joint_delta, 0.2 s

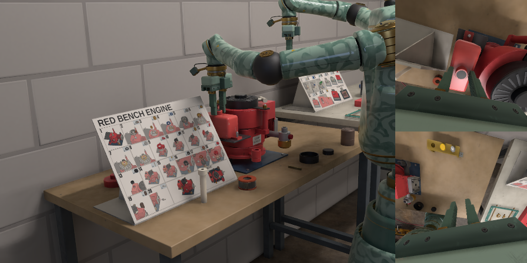R joints 132 65 -109 95 149 -125 68, 471 -401 1112, 0 0 -100, 8 -100 0, 21. L joints 87 17 -69 65 117 -126 -110, 599 132 969, -1 0 -100, -31 -95 0, 36. Torso joints 304. Base. Camera 66 1513 1263, 39 -89 -24, -92 -39 -5

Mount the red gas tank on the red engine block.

L503500499500504498505506 B500500500
